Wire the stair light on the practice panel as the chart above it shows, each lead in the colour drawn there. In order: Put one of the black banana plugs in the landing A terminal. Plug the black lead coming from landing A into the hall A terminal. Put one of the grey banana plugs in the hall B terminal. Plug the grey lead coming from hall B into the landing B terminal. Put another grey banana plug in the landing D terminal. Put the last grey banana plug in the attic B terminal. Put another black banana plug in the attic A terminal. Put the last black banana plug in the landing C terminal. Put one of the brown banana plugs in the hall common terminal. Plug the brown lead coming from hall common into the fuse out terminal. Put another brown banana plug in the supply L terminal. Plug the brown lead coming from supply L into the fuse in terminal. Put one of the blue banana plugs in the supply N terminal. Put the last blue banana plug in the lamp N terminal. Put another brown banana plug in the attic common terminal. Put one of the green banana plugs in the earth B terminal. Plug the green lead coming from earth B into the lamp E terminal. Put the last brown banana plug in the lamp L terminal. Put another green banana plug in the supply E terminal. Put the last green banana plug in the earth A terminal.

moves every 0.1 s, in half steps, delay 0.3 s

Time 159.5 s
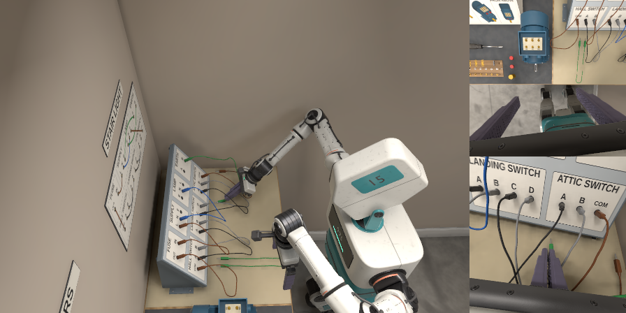C550 R479898522436577492489501599024e576806559 L532803392500600500482500598128e573750331

R486516510
R492520502
R498514500
hold
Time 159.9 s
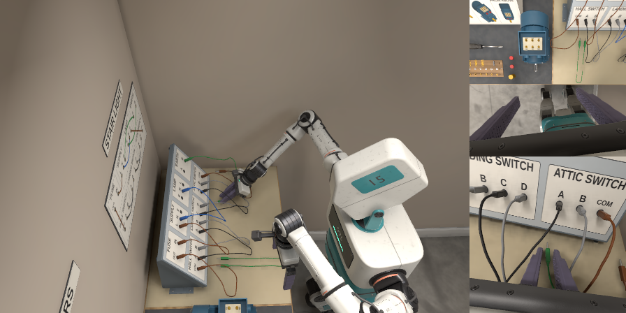C550 R474902524436577492489501599024e572807558 L532803392500600500482500598128e573750331

hold
R500500500500502500476
hold
hold
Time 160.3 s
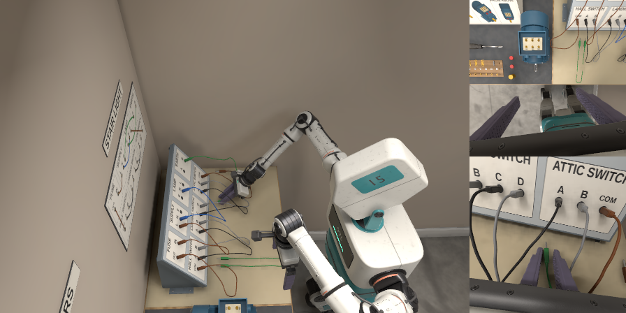C550 R474904524436577492489500599024e570807557 L532803392500600500482500598128e573750331

hold
R500500500
hold
hold
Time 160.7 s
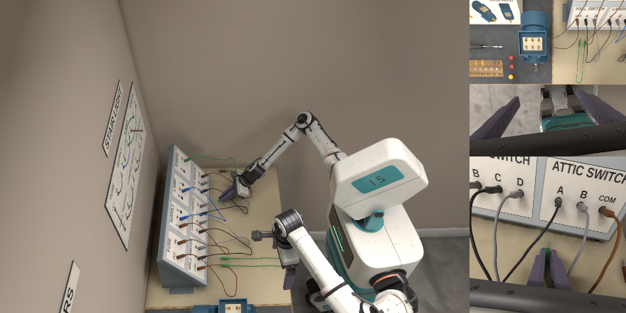C550 R473904524436577493490500599010e569807557 L532803392500600500482500598128e573750331

hold
hold
R504486498
R512474496
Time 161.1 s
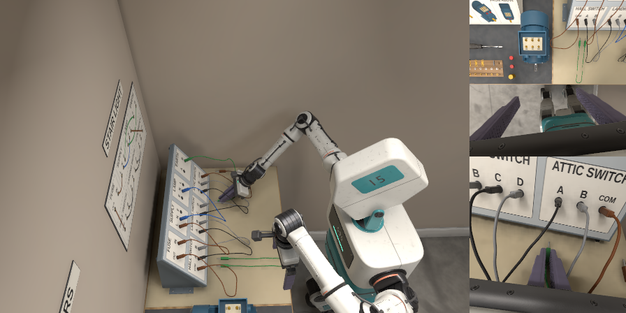C550 R473904524436577493490501599010e569807557 L532803392500600500482500598128e573750331

R524470489
R536468487
R550450495
R562430502
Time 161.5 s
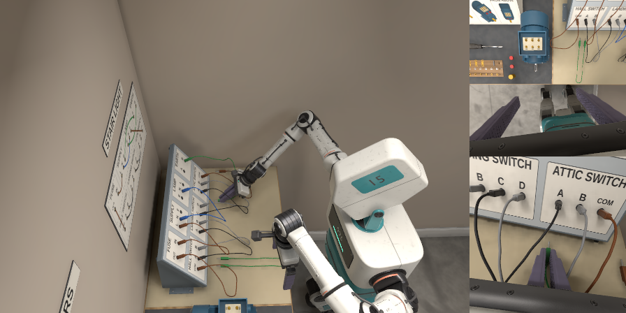C550 R475902524436577493490500599010e572807558 L532803392500600500482500598128e573750331

R568420506502498494500
R568416506502498488500
R560410502501500480500
R548404501503500474500e524502499
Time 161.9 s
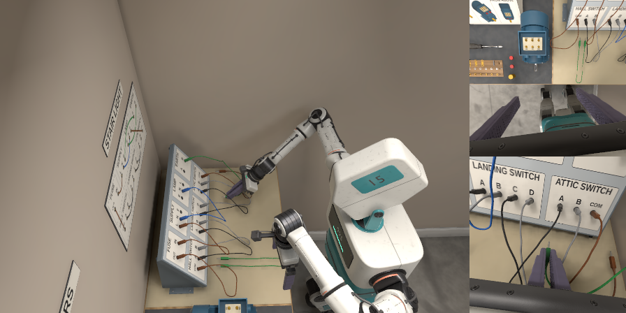C550 R485890522436576493490500599010e587806561 L532803392500600500482500598128e573750331

R524400501503500470500e476504503
R498398498501500468500e430498504
R472402489501500470500
R451410477503502472500
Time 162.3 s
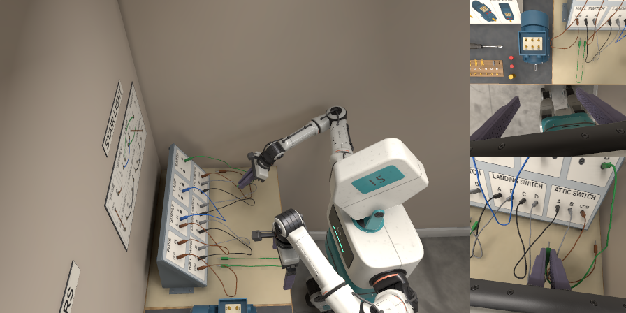C550 R499870523447584495490500599010e601805562 L532803392500600500482500598128e573750331

R433432462503504476500
R417454450503504482500
R408470447502506488500
R406480447502506490500e390472435
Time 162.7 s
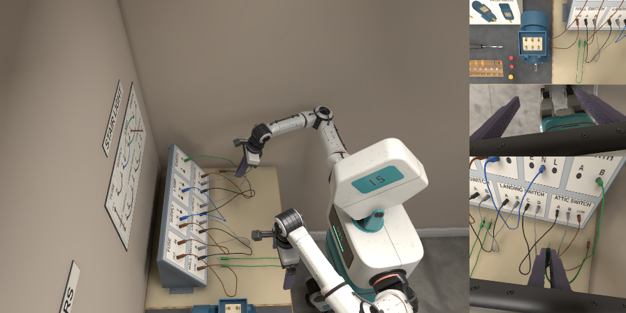C550 R494849521467594496490501599010e580803560 L532802392500600500482500598128e573750331

R406488445502504492500
R404494445502504494500
R407514449500504496500
R411532455
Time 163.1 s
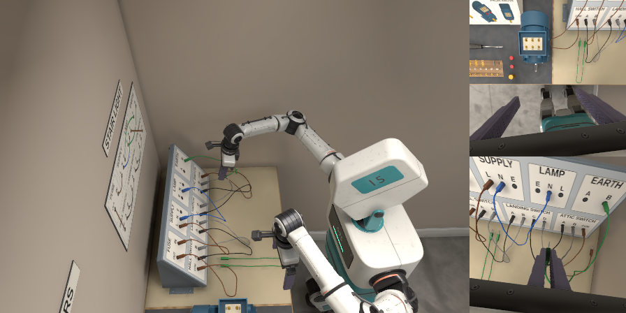C550 R473841508480598498494501600010e545796543 L532802392500600500482500598128e573750331

R423540468
R435536482
R452528493
R466520497502500502500
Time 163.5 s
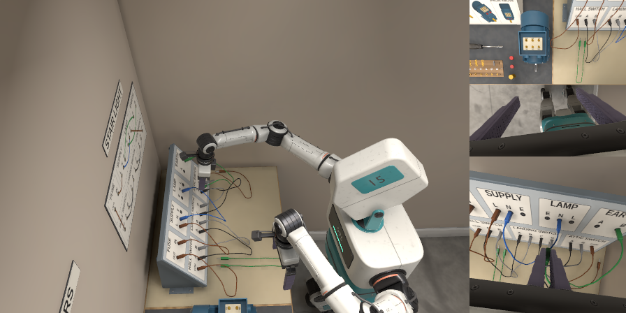C550 R455844498485599498496501600010e532795529 L532803392500600500482500598128e573750331

R482512501
hold
R498500502
hold
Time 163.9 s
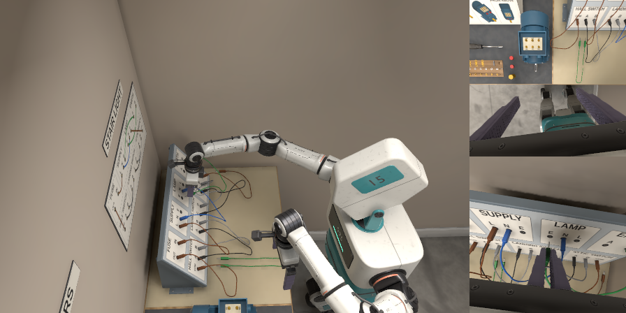C550 R444850495484599499496500600010e526797518 L532803392500600500482500598128e573750331

hold
hold
hold
hold
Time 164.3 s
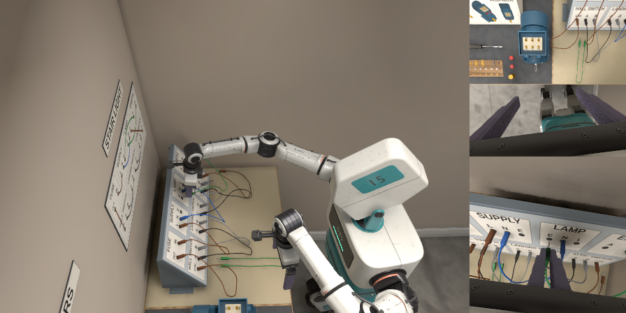C550 R444851495483599499496500600010e526797518 L532803392500600500482500598128e573750331

hold
hold
hold
hold
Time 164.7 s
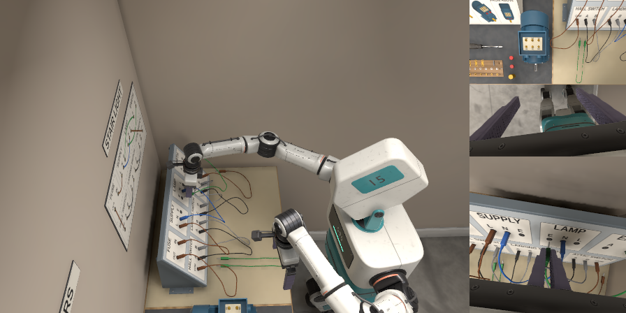C550 R444850495483599499496500600010e526797518 L532803392500600500482500598128e573750331

hold
R498502500
R494506500500500498500
R488510500
R484510498
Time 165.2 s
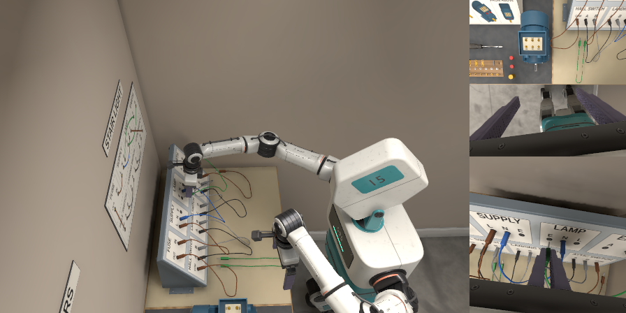C550 R444850495483599499496500600010e526797518 L532803392500600500482500598128e573750331

R480510499
R478512501
R474516499500500504500
R474516499500500508500
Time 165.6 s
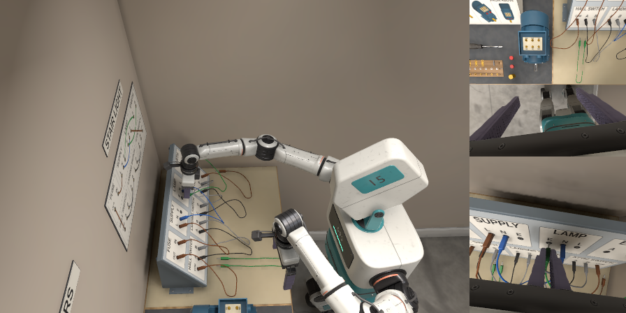C550 R441852495485599499496500600010e524797514 L532802392500600500482500598128e573750331

R476516501
hold
hold
hold
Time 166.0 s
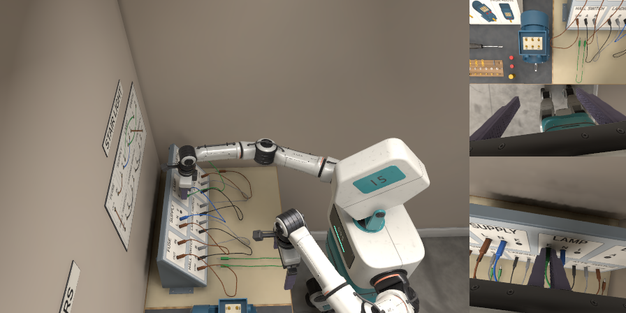C550 R438854495484599499496500600010e522798509 L533802392500600500482500598128e573750331

hold
hold
hold
hold
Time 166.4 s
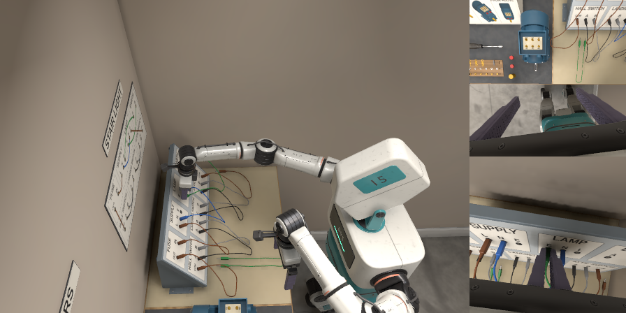C550 R438854495484599499496500600010e522798509 L533802392500600500482500598128e573750331

R492504500500500502500
R500500500500500500500
R502498500
R502498500500500500514
hold
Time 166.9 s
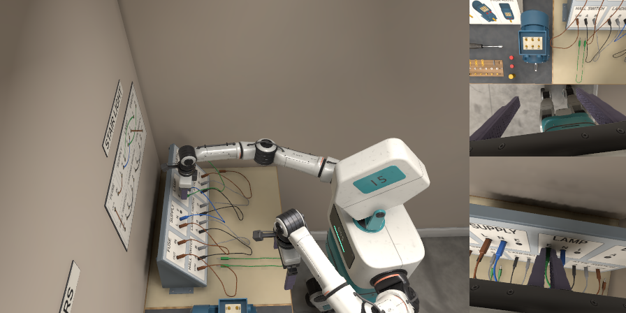C550 R438854495484599499496500600010e522798509 L533802392500600500482500598128e573750331

hold
hold
hold
hold
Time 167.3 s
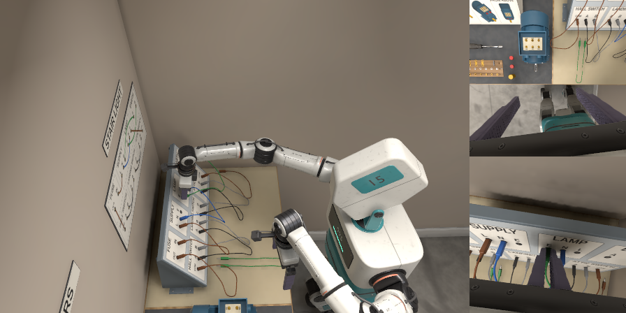C550 R438854495484599500496500600010e522798510 L532803392500600500482500598128e573750331

R500498500
R508488502
R518472501e511482524
R536456507
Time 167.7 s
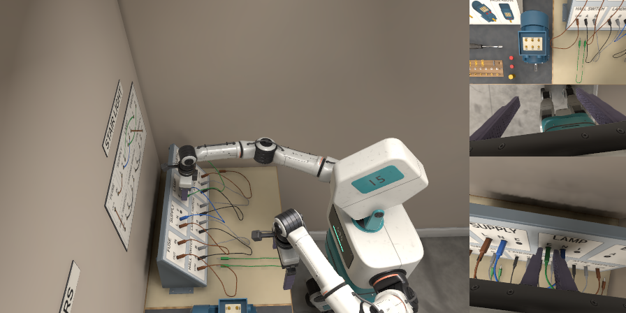C550 R439854495484599500496500600024e522798511 L532803392500600500482500598128e573750331

R554450516500500500476
R569460538498502500500
R578476560500506502500
R570492582500514506500
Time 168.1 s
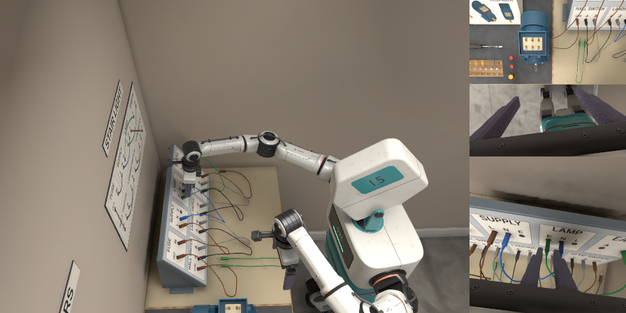C550 R445846496484599500496500600024e525795516 L532803392500600500482500598128e573750331

R557500594500520508500
R549506603502524510500
R545508605504526512500e582512566
R545508605502526514500e582512558
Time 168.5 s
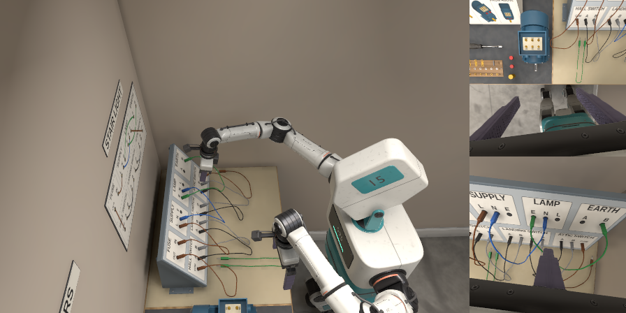C550 R460842511479598501503499600000e538796536 L532803392500600500482500598128e573750331

R545508603502524514500e583516550
R545510605504526512500e581514540
R543512603504526514500
R543528593505522518500
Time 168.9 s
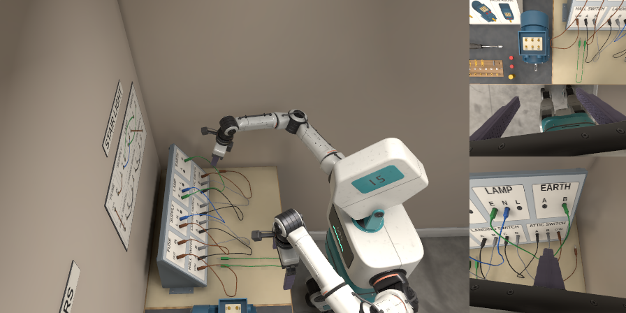C550 R470843534470595508523499597000e556799551 L532803392500600500482500598128e573750331

R544550583507518522500
R538574559511514524500
R531590533513508526500
R526598515513502528500
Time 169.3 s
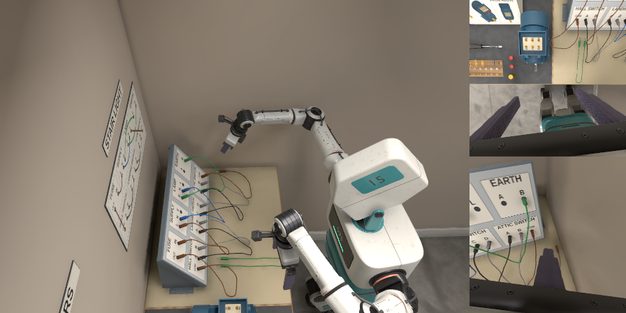C550 R480848555461590517540500592000e575802559 L532803392500600500482500598128e573750331

R522600507513500528500e554502500 Le500500500
R508600508511500522500e516506500 Le500500500
R488598512507500518500
R469588521504498510500
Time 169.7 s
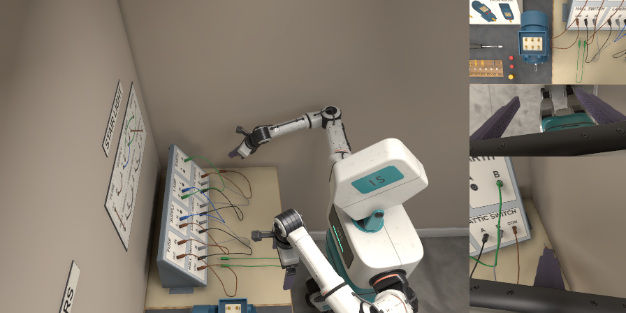C550 R486869562445579528545500589000e594804562 L532803392500600500482500598128e573750331

R457572523502498502533
R463550519500500500500
R474530513
R488512506
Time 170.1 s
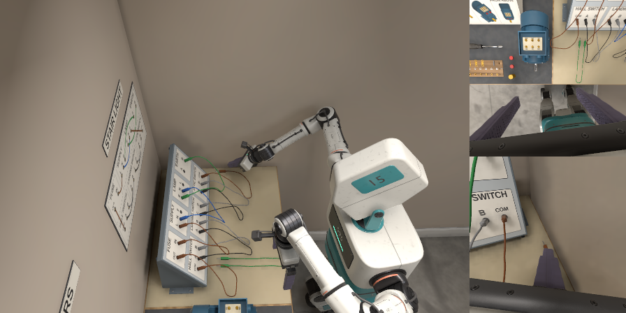C550 R483889566437571531544500590000e592805562 L532803392500600500482500598128e573750331

hold
hold
R500500500
hold
